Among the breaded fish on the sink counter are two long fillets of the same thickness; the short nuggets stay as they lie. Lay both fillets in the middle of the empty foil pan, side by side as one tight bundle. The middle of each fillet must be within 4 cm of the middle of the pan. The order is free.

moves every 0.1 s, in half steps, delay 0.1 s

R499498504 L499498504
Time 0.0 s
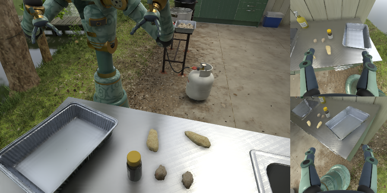C538 R407560419541560431409517461083t500451596i500549597e357575484 L502549399470554422408506540083t500550596i500451597e526577467

R499502504 L499502504
R499512502e504518500 L499510502e500512500
R499524502e508534497 L499522502e503524499
R499534502e506544496 L501534503e502534501
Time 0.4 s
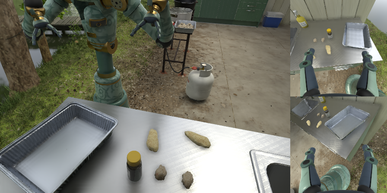C538 R407562419541560431410517461083t500450596i500549597e358576484 L502551399470554422408506540083t500550596i500451597e526578467

R500544504e506550500 L500544504e498542506
R500550504e507552505 L499550504e495548507
R499544504e504548501 L499544504e497544503
R499538502e503544497 L499538504e501540498
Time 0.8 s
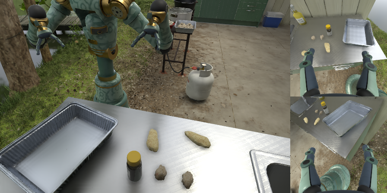C538 R407572419541560431409517461083t500450596i500549597e359587485 L502561399470555422408506540083t500550596i500451597e525587469

R499542502e503546497 L499540502e500540500
R499542502e503546499 L499542502e498542499
R499540504e503546499 L499540504e498540499
R499538504e503544497 L499538504e500540500
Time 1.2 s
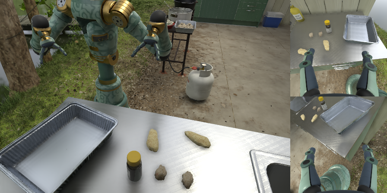C538 R407583419541560431409517461083t500450596i500549597e360600484 L502572399470555422408506540083t500550596i500451597e525599469

R499538504e503544497 L501538503e501538498
R499536502e502544494 L501536503e501538496
R501538503e502544494 L499536502e501538498
R501540503e503544497 L499538502e500540500
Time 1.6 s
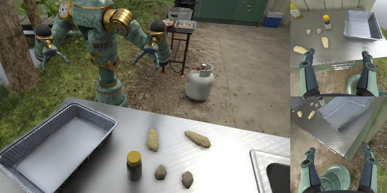C538 R407591419541560431410517461083t500450596i500549597e360607483 L502579399470555422408506540083t500550596i500451597e525605469

R499538504e503544497 L501538503e500538500
R499536504e504544495 L500536504e501538498
R499530502e502542488 L499530504e503534493
R499518502e503532486 L499518502e506524490
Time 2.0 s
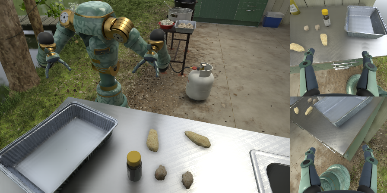C538 R407600419541560431409517461083t500450596i500549597e361619482 L502589399470555422408506540083t500550596i500451597e525616468

Re503516493 Le505510493
hold
hold
hold
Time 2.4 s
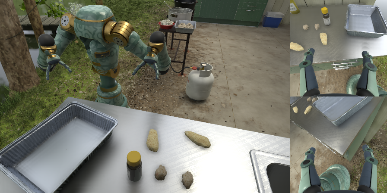C538 R407601419541560431410517461083t500450596i500549597e362621481 L502589399470554422408506540083t500550596i500451597e526617467

hold
L510504491506490500500t500491500i500512500
L525508475513478501500t500488500
L537508459513472499500t500489500i500511500
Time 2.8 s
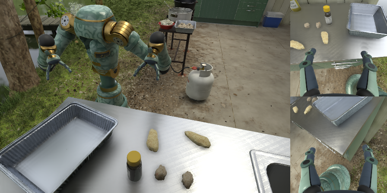C538 R407601419541560431409517461083t500450596i500549597e362621481 L505590396476558422405504532072t500542597i500460597e527615466

L546510447513468499500t500494500i500499500
L551512440512466502500t500490501i500517500
L552512438509464504500t500502500i500503500
L553514441508464501500t500501499i500502499
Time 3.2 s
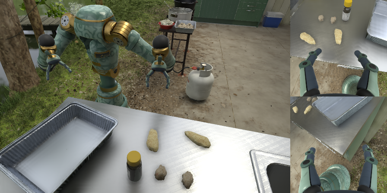C538 R407601419541560431409517461083t500450596i500549597e362621481 L515593385492565424401501511055t500533597i500468598e530611461

L552516443506464500500t500501499i500501499
L549520446506462502500t500483499i500525495
L547522450503462503500t500499500i500498500
L545522455501464503500
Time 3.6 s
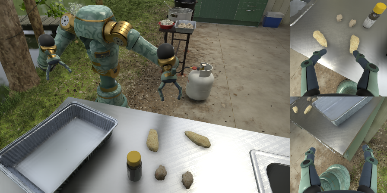C538 R407601419541560431409517461083t500450596i500549597e362621481 L528598370515569429402499479035t500527597i500480596e533604452

L543524461502464501500
L539526466502462501500
L537528469502462501500
L536530473500464500500
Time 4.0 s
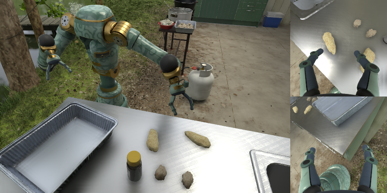C538 R407601419541560431409517461083t500450596i500549597e362621481 L536604362531570436410499455057t500535597i500466597e533601447

L535532477498464499500
L531534480500464500500
L527536480500464500500
L521534484500468500500
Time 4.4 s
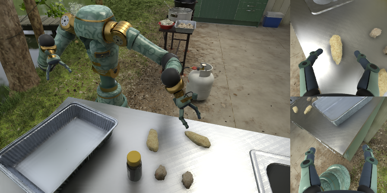C538 R407601419541560431409517461083t500450596i500549597e362621481 L545613356550570449429499430058t500535597i500466597e532595440

L515528489501472498500e499462474
L508516495501484498500e502466484
hold
hold
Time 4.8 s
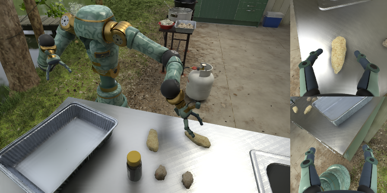C538 R407601419541560431409517461083t500450596i500549597e362621481 L548617354557570456438500421058t500535597i500466597e532590436

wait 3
L500496506
L499494508
hold
hold
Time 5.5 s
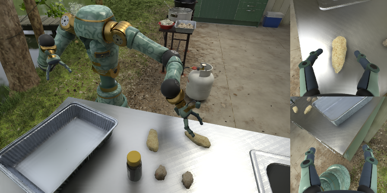C538 R407601419541560431409517461083t500450596i500549597e362621481 L547617355556570456438500421058t500535597i500466597e532590436

hold
L503522499499508502500t500495500i500504500
L506546496497516501500
L508550495498514499500
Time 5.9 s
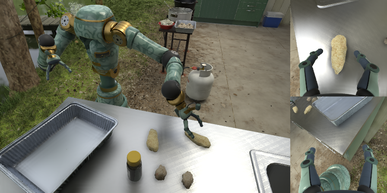C538 R407601419541560431409517461083t500450596i500549597e362621481 L548622354553570452434499425052t500531597i500468597e532593438

L510542495500508500500t500499500i500504500
L508532495t500496500i500508500
L505522498t500501500i500502500
L502518501500500500500t500496500i500510500
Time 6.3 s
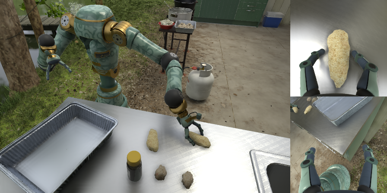C538 R407601419541560431410517461083t500450596i500549597e362621481 L550628352552569450431500428048t500529597i500469596e531594437

Lt500496500i500511500
hold
Li500510500
L504514501t500498500i500507500
L504508501500500504500t500499500i500506500
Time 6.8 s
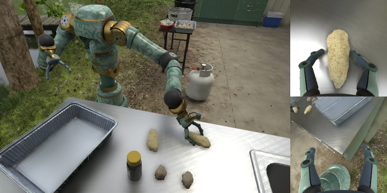C538 R407601419541560431410517461083t500450596i500549597e362621481 L549628352552569450431500428048t500528596i500469596e531594436

R504498501 L504500501498500506500
L504498501i500505501
Lt500502500i500501501
hold
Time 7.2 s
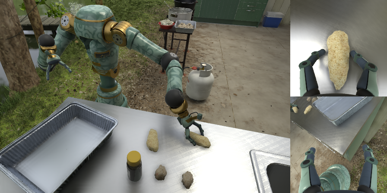C538 R407601419541560431409517461083t500450596i500549597e362621481 L550628352551569449431498428046t500528596i500471596e531594437

hold
Lt500495500i500505501
Lt500491500
L499500504t500495500
Lt500495500i500505500
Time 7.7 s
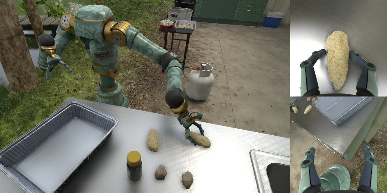C538 R407601419541560431409517461083t500450596i500549597e362621481 L550628352551569449431498428041t500524596i500472597e531594437

hold
Lt500499500i500501500
Lt500495499i500509499
Li500510499
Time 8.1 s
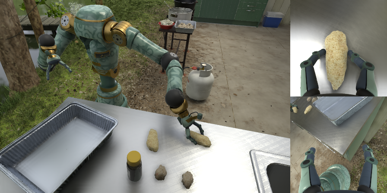C538 R407601419541560431409517461083t500450596i500549597e362621481 L550628352551569449431498428039t500522596i500471597e531594437

Lt500494499i500511499
hold
Li500511499
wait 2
L499484504
L495466502
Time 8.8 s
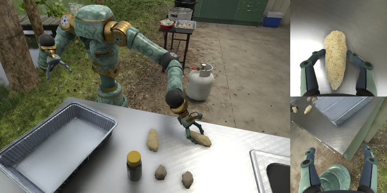C538 R407601419541560431409517461083t500450596i500549597e362621481 L550628352551570449431498428036t500520596i500473596e531593437

L480448501i500509499
L461440502i500507500
L433448502502502501500
L410460500502504501500
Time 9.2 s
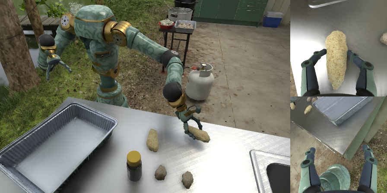C538 R407601419541560431409517461083t500450596i500549597e362621481 L544617351550570449431498428035t500520596i500474597e532589435

L401468501500508500500i500508499e491474473
L400472502499510502500t500494499i500509499e487486473
L400474502501512503500e477508470
L400474502502514501500t500495499i500507499
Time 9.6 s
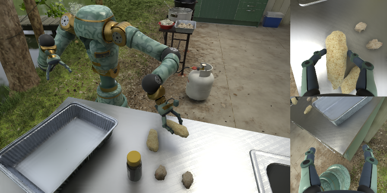C538 R407601419541560431409517461083t500450596i500549597e362621481 L522611351547571447426498432035t500520597i500474597e529586430

L399474502500518500500
L399474502500520500500
L399478500500520500500e457520462
L397480499500520500500e458502460
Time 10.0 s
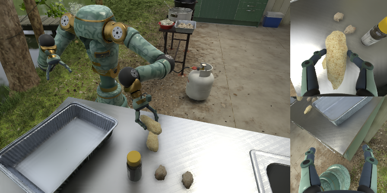C538 R407601419541560431409517461083t500450596i500549597e362621481 L499606350539571441418498443035t500520597i500474597e520592422

L397482499499522502500e458496460
L397486499499526502500e454498463
L398490497500528500500e451504466
L399494495500528500500e445506466
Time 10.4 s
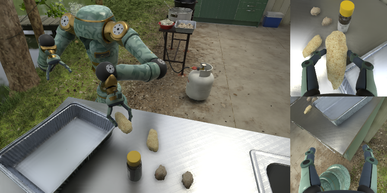C538 R407601419541560431409517461083t500450596i500549597e362621481 L477603349527571435409498459035t500520597i500474597e511592414

L398500493500528500500e444500468
L398506491500530500500e444500472
L401512490499532502500e442510478
L402520488500534500500
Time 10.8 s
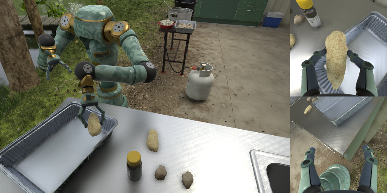C538 R407601419541560431409517461083t500450596i500549597e362621481 L454604347512571431402498481035t500520597i500474597e499593408

L405530485500536500500
L411538485499536502500
L427542489499530502500
L443538493500524500500
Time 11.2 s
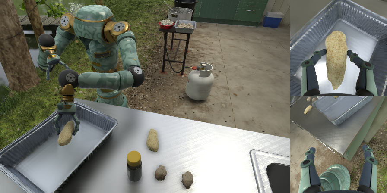C538 R407601419541560431409517461083t500450596i500549597e362621481 L433611343493571430400497507035t500520597i500474597e488596406

L468522499500516500500
L490506503
hold
hold
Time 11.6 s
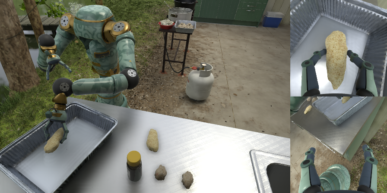C538 R407601419541560431409517461083t500450596i500549597e362621481 L427616342487571431401497517035t500520597i500474597e485597406

hold
hold
L502498501
L504498501
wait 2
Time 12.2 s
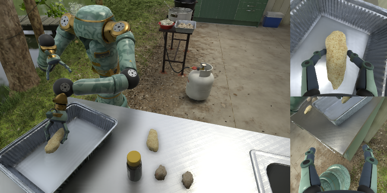C538 R407601419541560431409517461083t500450596i500549597e362621481 L428616342487571431401497516035t500520597i500474597e486597406

hold
L499526504
L499552504499498497500
L500550504
L500534504500500500500t500497499i500506499
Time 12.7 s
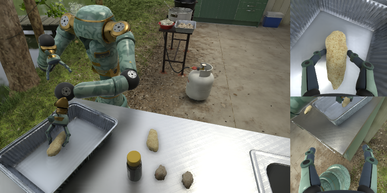C538 R407601419541560431409517461083t500450596i500549597e362621481 L427623342488571431401499515035t500520597i500474597e485600407

L500516504t500499500i500502500
Lt500501500i500499500
Lt500503500i500496500
L499500502t500505500i500494500
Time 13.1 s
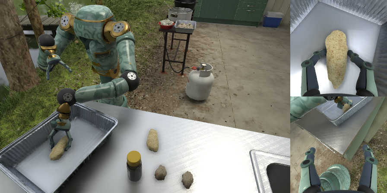C538 R407601419541560431409517461083t500450596i500549597e362621481 L428627342488571431401498516037t500521597i500473597e485601407

Lt500513500i500489500
Lt500510500i500489500
Li500489499
hold
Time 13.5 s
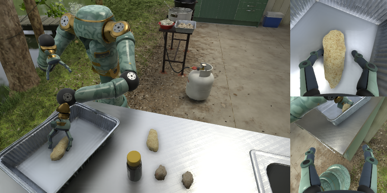C538 R407601419541560431409517461083t500450596i500549597e362621481 L427627342488571431401498516057t500533597i500464597e485601407

hold
Li500498500
hold
Li500501501
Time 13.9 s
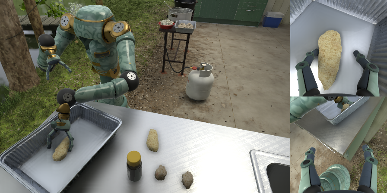C538 R407601419541560431409517461083t500450596i500549597e362621481 L427627342488571431401498516063t500533597i500459596e485601407

Li500502501
Li500503501
Li500504501
hold
Li500505501
Li500505500
Li500506500
hold
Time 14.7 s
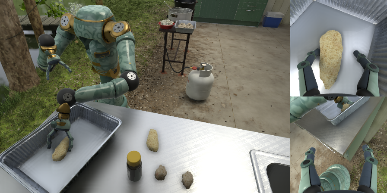C538 R407601419541560431409517461083t500450596i500549597e362621481 L428627342488571431401499516060t500533597i500462597e485601407

Li500504500
hold
hold
L502474505t500501500i500501501
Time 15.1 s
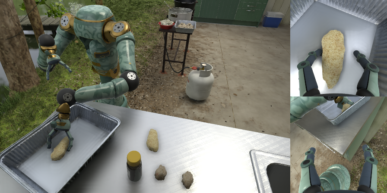C538 R407601419541560431409517461083t500450596i500549597e362621481 L427627342488571431401498516057t500533597i500465596e485601407

L507446509497498501500i500500501
L529432513491494501500
L556432517484488502500i500501500
L578444519482488502500i500501500
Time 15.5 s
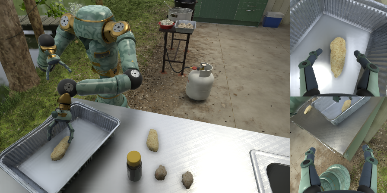C538 R407601419541560431410517461083t500450596i500549597e362621481 L432616344490568427401498513058t500534597i500465597e489598407

L591458520487492501500
L598470518492494499500
L601478517
L602486520
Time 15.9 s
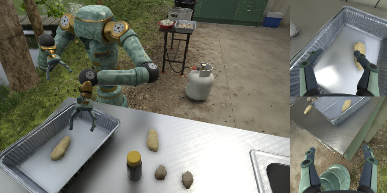C538 R407601419541560431410517461083t500450596i500549597e362621481 L455607348494561421400499506057t500534597i500466597e511591414

L602490520502500501500
L602492518504500500500
L602496518505502498500
L602504520505502498500
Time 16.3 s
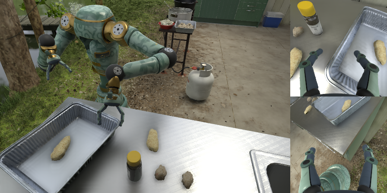C538 R407601419541560431410517461083t500450596i500549597e362621481 L478606352494563423400499507057t500534597i500466597e529578427

L601510522504500500500
L598518523504498500500
L595528521
L582532521500496500500
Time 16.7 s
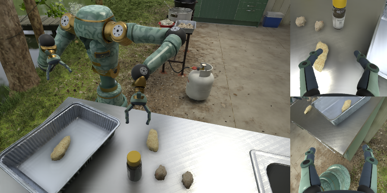C538 R407601419541560431409517461083t500450596i500549597e362621481 L500611356495566425400500507057t500534597i500466597e535562439

L564532518498494499500
L534520511
hold
hold
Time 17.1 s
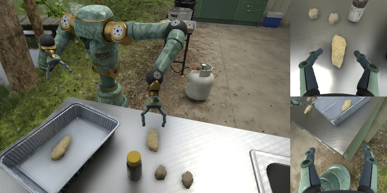C538 R407601419541560431409517461083t500450596i500549597e362621481 L509615358497565424400500504057t500534597i500466597e536559442

L499498504
L499502502t500496500i500504500
L504520491499504504500
L506540479499508508500i500504500
L505544476499508508500t500498500i500504500
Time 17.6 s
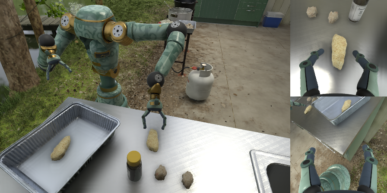C538 R407601419541560431409517461083t500450596i500549597e362621481 L510620355493565424400497507050t500531597i500469597e536562439

L501540481
L498530489t500498500
L498522493i500506500
L499510497i500500499
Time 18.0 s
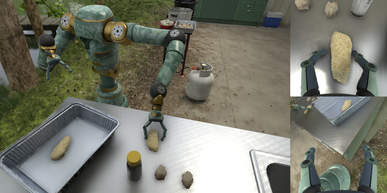C538 R407601419541560431409517461083t500450596i500549597e362621481 L510628352490564424401495509045t500529597i500472597e534568436

L499502502t500498499i500506499
Lt500500499i500498500
hold
Lt500495500i500505500
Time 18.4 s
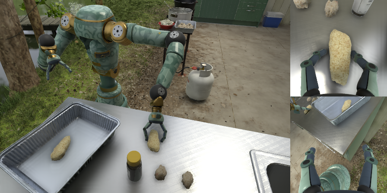C538 R407601419541560431409517461083t500450596i500549597e362621481 L510628351490564424400495509044t500528596i500473596e534568435

hold
hold
Lt500495500
Lt500495500
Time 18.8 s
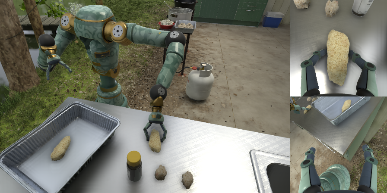C538 R407601419541560431409517461083t500450596i500549597e362621481 L510628351491564424400496509038t500523596i500474596e534568435

hold
Lt500498500i500506500
Lt500496499i500510499
hold
Lt500495499i500511499
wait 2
